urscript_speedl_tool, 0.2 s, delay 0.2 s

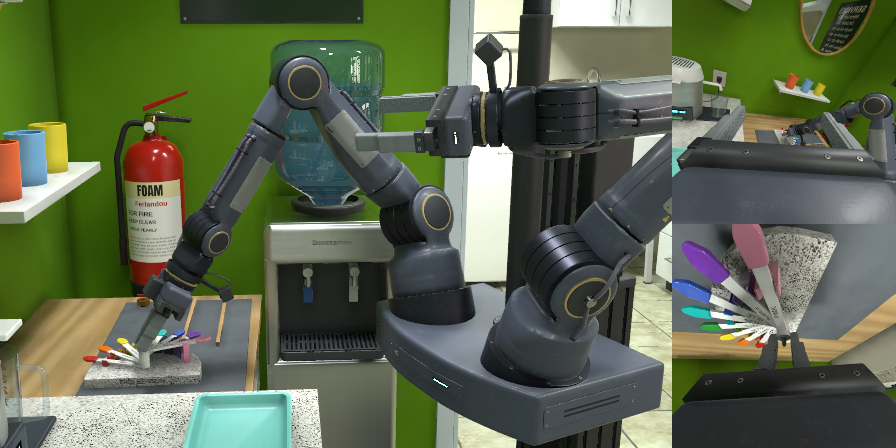R -344 520 1262, -52 84 -18, 33 0 -94, 18. L 53 100 952, -94 7 33, 29 -29 91, 110. Base. Camera 600, 0 24 97, 100 0 0

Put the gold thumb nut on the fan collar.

speedl(in_tool([-0.012, 0.001, -0.019, 0.00, 0.00, 0.00]), a=5) # right
rq_move(179) # right
speedl(in_tool([0.000, 0.000, 0.000, 0.00, 0.00, 0.00]), a=5) # left
rq_move(0) # left
set_base([0.000, 0.000, 0.00])
